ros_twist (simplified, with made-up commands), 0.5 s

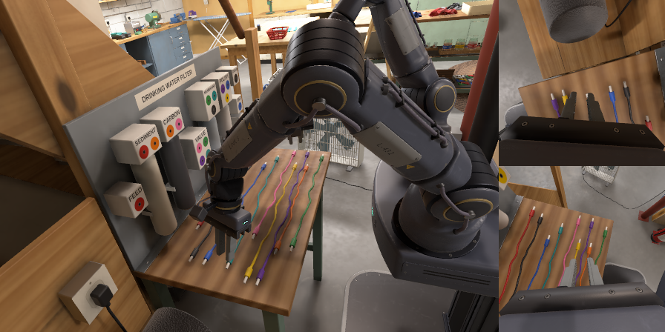R 422 -150 156, 8 -48 -88, -95 -31 8, 20. L 497 285 80, 10 21 -97, 93 -36 2, 20. Base. Camera 214 716 613, 35 -78 -52, -93 -33 -12

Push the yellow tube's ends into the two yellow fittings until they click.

right_twist: {linear: {x: 0.035, y: -0.072, z: -0.132}, angular: {x: -0.14, y: -0.13, z: -0.44}}
right_gripper: {position: 0.020}
left_twist: {linear: {x: -0.054, y: -0.026, z: -0.035}, angular: {x: 0.49, y: -0.06, z: 0.48}}
left_gripper: {position: 0.020}
cmd_vel: {linear: {x: 0.000, y: 0.000}, angular: {z: 0.000}}
